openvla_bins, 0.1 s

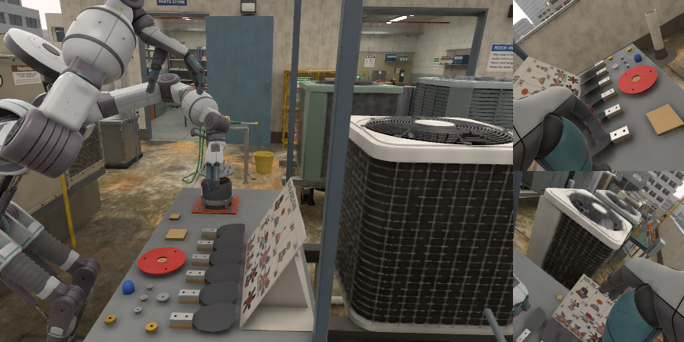R -240 -246 974, -1 95 31, 99 -2 10, 119, tips 21 -14 152, 30 130 154, 6 130 155. L -172 53 1309, -2 95 31, -14 -31 94, 33, tips 21 -32 153, 34 -84 154, 9 -85 154. Base. Camera 637, 2 -95 -31

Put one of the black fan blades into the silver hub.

128 128 128 128 128 128 255 128 128 128 128 128 128 128 128 128 129 146 117 128 135 130 69 128 128 128 128 128 128 128 128 128 128 128 128
